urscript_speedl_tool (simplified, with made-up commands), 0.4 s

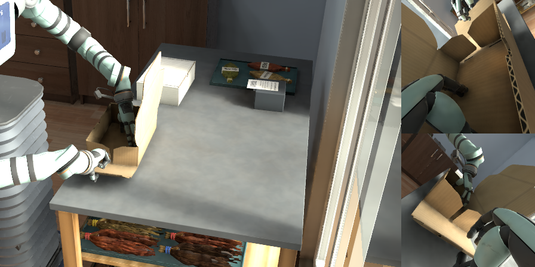R -245 936 1325, 17 93 33, 42 -37 83, 15, tips 13 17 90, 15 54 90, 5 37 61. L -201 968 1573, 1 100 -2, -43 2 90, 81, tips 13 7 103, 17 -88 105, 4 -90 105. Base. Camera 982, 2 51 86, 100 -4 0

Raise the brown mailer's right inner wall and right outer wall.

right: speedl(in_tool([0.000, 0.000, 0.000, 0.00, 0.00, 0.00]), a=5)
right: rq_move(248)
right: set_thumb([0.002, 0.016, -0.003])
right: set_index([0.003, -0.014, -0.001])
right: set_middle([0.000, 0.000, -0.006])
left: speedl(in_tool([0.000, 0.000, 0.000, 0.00, 0.00, 0.00]), a=5)
left: rq_move(0)
left: set_thumb([0.000, 0.000, 0.000])
left: set_index([0.000, 0.000, 0.000])
left: set_middle([0.000, 0.000, 0.000])
set_base([0.000, 0.000, 0.000])
